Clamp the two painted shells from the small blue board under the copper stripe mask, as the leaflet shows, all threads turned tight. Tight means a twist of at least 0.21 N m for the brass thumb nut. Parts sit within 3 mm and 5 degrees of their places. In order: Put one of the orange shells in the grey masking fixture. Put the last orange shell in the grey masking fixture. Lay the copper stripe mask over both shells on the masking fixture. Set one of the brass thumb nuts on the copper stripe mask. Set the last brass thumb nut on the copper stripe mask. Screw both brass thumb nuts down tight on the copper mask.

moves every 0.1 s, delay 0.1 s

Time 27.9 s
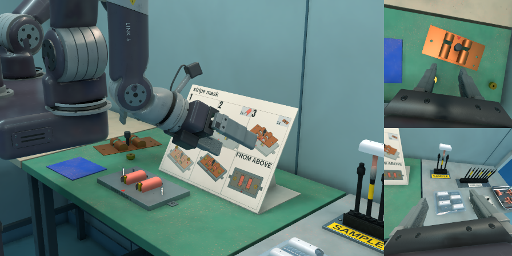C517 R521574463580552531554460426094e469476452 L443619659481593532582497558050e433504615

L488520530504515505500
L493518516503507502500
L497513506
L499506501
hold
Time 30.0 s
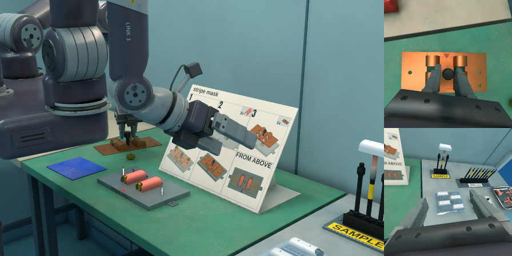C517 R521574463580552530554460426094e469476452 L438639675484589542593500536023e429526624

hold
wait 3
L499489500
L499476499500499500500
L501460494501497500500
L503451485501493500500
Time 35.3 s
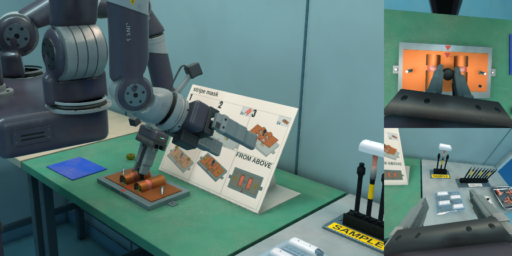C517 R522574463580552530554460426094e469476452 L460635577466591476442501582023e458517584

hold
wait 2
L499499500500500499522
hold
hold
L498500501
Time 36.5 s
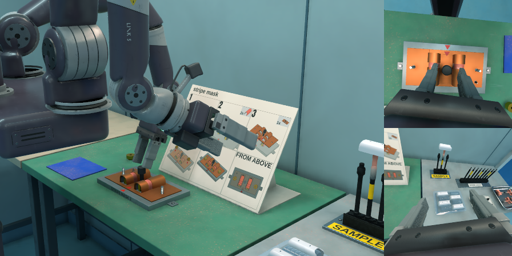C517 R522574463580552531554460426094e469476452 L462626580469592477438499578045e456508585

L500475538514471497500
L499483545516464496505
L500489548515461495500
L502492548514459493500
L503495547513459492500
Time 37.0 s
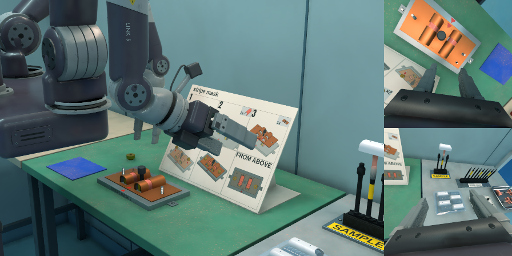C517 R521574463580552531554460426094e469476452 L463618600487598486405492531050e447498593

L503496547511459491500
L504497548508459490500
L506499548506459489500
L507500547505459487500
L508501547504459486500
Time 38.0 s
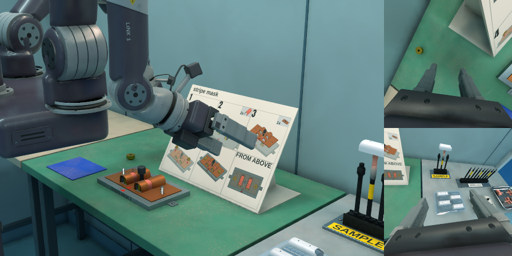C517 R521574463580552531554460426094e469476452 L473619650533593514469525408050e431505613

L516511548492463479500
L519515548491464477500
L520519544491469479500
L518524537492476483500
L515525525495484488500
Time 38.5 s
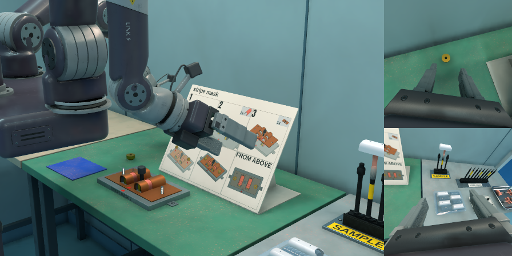C517 R521574463580552531554460426094e469476452 L484627674551582525535507407050e428525621

L510522513498492493500
L506514505
L503506501
hold
hold
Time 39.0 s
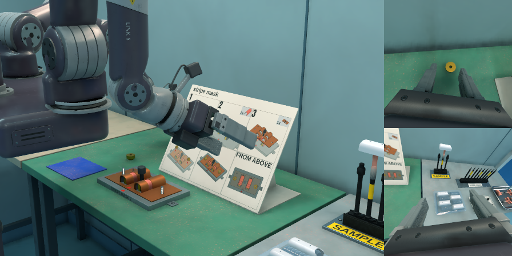C517 R521574463580552530554460426094e468476452 L488635679555579528545500411050e429540623

hold
hold
hold
L498499499
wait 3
L506503500
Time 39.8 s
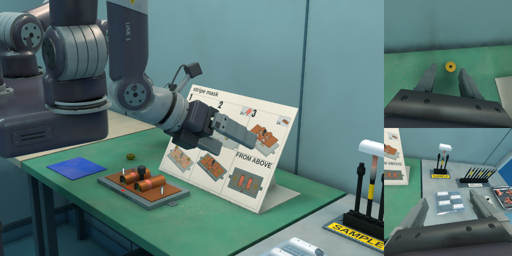C517 R521574463580552530554460426094e469476452 L488636679555579528545500411050e429540623

L513508500
L514515501
L512519502
L508519503
L504515503
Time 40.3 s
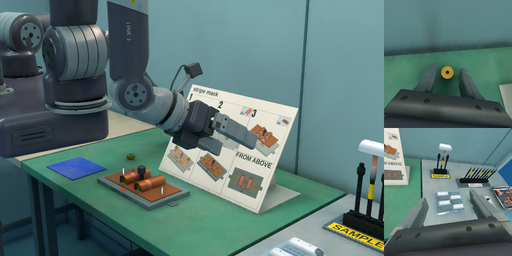C517 R522574463580552530554460426094e469476452 L494643680555579528545500411050e432548623

L501508501
L500502500
hold
L500499500501500500460
L499499499501500500460
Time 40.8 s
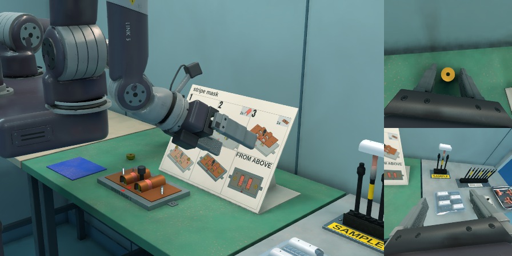C517 R521574463580552530554460426094e469476452 L494646680555579528545500411049e432555622

L499499499500500500465
hold
hold
hold
L499489500
L499477498
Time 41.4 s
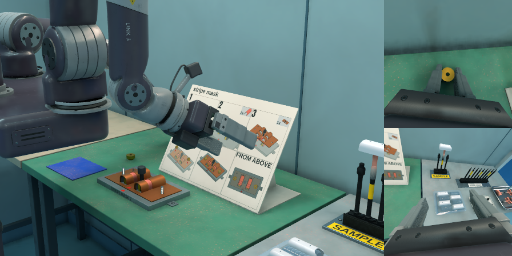C517 R521574463580552530554460426094e469476452 L495646680555579528545501411029e432555622

L494466491500503500500
L486460479500506500500
L478460464500510500500
L474466452499514500500
L473473444499517500500
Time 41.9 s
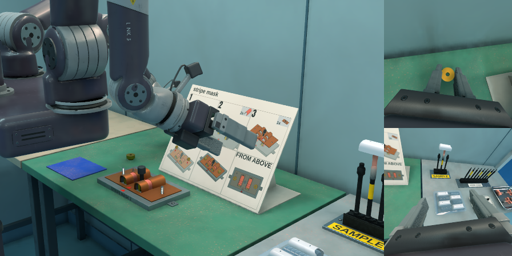C517 R522574463580552530554460426094e469476452 L489630673557578525538501408029e429533620

L474478439499519500500
L477483437499519501500
L480486435499520501500
L484490433499520500500
L487492431499521500500
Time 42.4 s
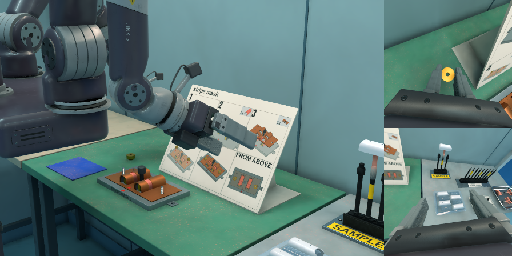C517 R521574463580552530554460426094e469476452 L476618642562579506507502400029e420513609

L490495430499521500500
L493497430499522500500
L497500430499522500500
L500503429499522500500
L504506430499521500500
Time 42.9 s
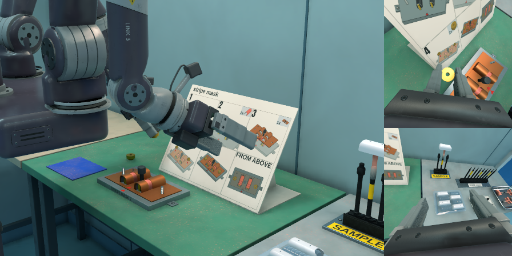C517 R521574463580552530554460426094e469476452 L470616606559579482470501405029e419506597

L508509431499521500500e520504477
L512513433499520500500e526510478
L515517437499519500500
L516521448499516499500
L514523460499513499500
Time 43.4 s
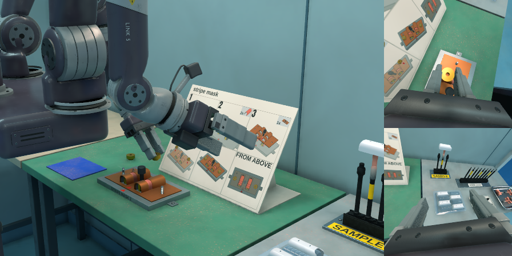C517 R521574463580552530554460426094e469476452 L474622570548579462438500422029e430510584

L508522477
L503518491500503500500
L499510498
L499503500
hold
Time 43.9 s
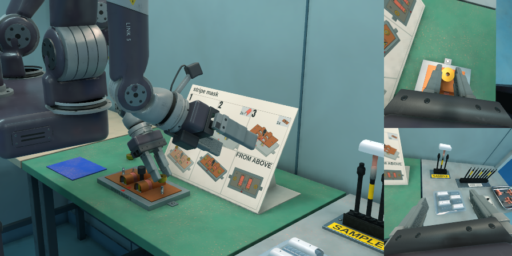C517 R522574463580552530554460426094e469476452 L478632559543579456429500430029e436520579

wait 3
L499499501
hold
L499499501
hold
hold
L498504500
L498509500
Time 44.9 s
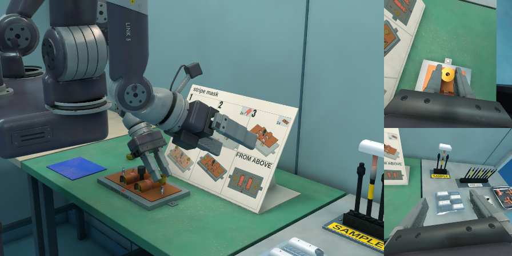C517 R521574463580552531554460426094e469476452 L478633559543579456429500430029e436521579

L499512500
L500511501
L499510501
L498509501
L498505501
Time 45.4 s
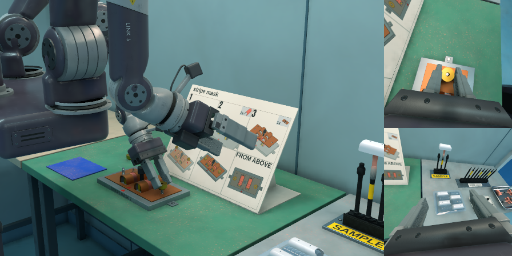C517 R522574463580552531554460426094e468476452 L478638559544579456429500430029e437526579

hold
hold
L498500501501500500516
hold
hold
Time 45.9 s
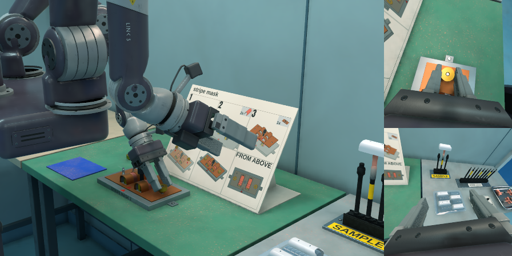C517 R521574463580552531554460426094e468476452 L478640559543579456429500430043e437527579

L499499500
L498494501
L495484504
L490474511500499500500
L484467521500498501500
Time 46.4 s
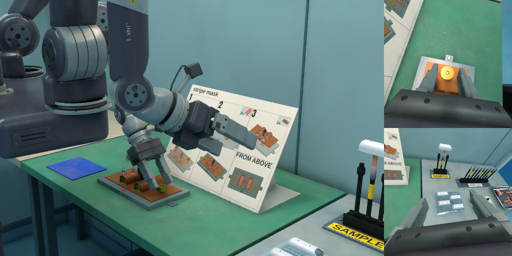C517 R522574463580552531554460426094e469476452 L477637560544579457429501430045e436524580

L478467535500496501500
L473474548500494502500
L469482557501492502505
L468488561501491503500
L468493562501490503500
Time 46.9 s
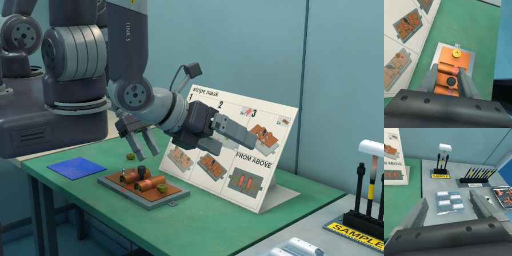C517 R521574463580552531554460426094e469476452 L467622580546580462435501424049e426509592

L469497562501490503500
L469500563502490502500
L469503563502489502500
L470507563501489502500
L472512562501489502500
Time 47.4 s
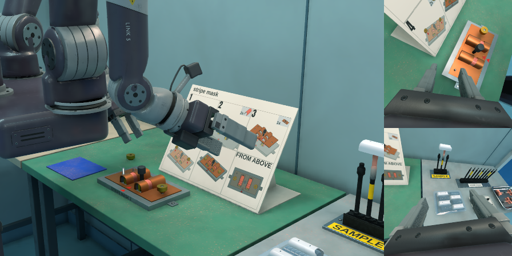C517 R521574463580552531554460426094e469476452 L452621613550582472451500413050e412508610

L476518557501490502500
L483525547501491501500
L491528531501494501500
L499525514
L502516503
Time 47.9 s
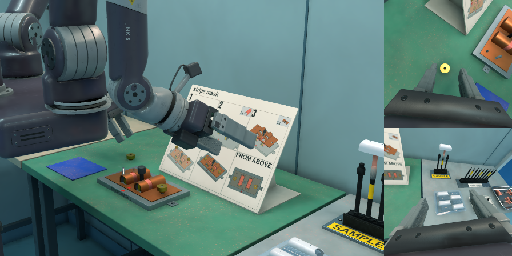C517 R521574463580552531554460426094e469476452 L443631640552583480465499406050e404521623

L501506500502499500500
hold
hold
hold
L504505497499500500500
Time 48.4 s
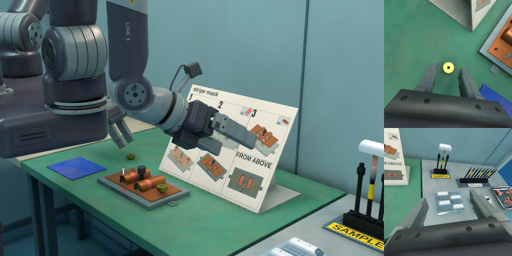C517 R521574463580552530554460426094e469476452 L443636641552583482466501406050e405524624

L508510495
L509515495
L507518496
L505517497
L504513498
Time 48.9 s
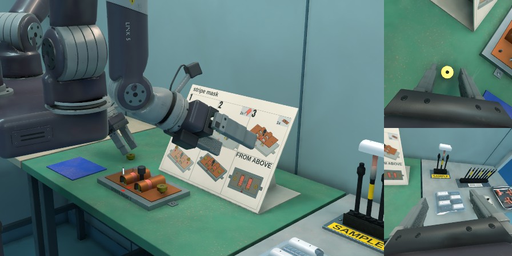C517 R521574463580552530554460426094e468476452 L447642639552583481466500406050e407530624

L502507499
hold
hold
L499499499500500500460
L499499500500500500460
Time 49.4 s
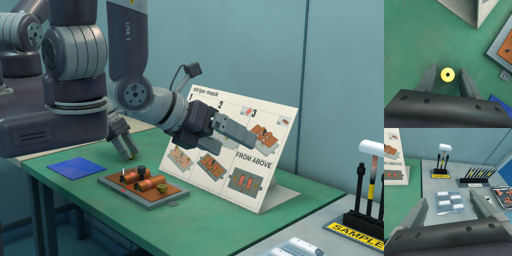C517 R521574463580552530554460426094e469476452 L448646638552583481466500406050e408534624

L500499500500500499471
hold
L499499499500500500500
hold
hold
hold
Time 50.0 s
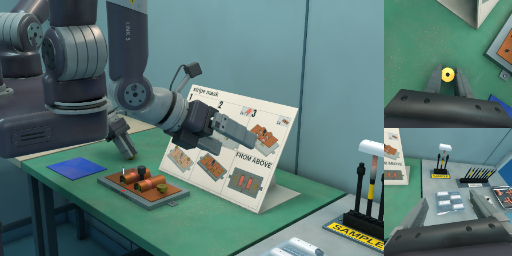C517 R521574463580552530554460426094e468476452 L448646638552583481466500406029e408534624

hold
hold
L500499499
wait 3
L500490500
L499481499500500502500
L497476497501501511500
L495476493502501521500
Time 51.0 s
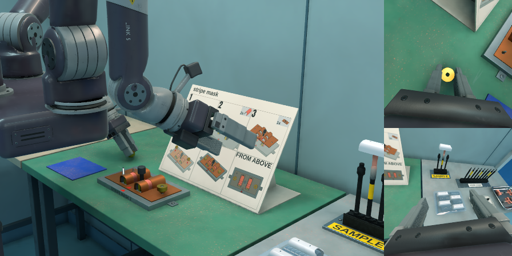C517 R521574463580552530554460426094e469476452 L447641638550585481466499406029e410526623

L494480491502501527500
L494485489502501530500
L494486485505500527500
L496485477511499519500
L498484470513498511500
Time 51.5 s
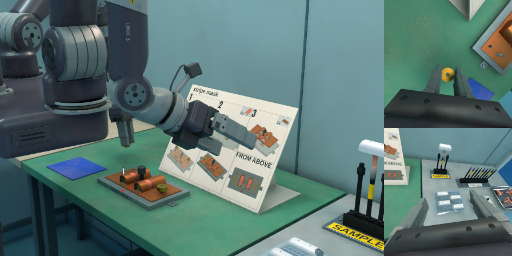C517 R521574463580552530554460426094e468476452 L444632633510599487467490406029e425511619

L501488474511498502500
L502493484508499496500
L500497490507499494500
L500497492507499493500
L501497491506499492500
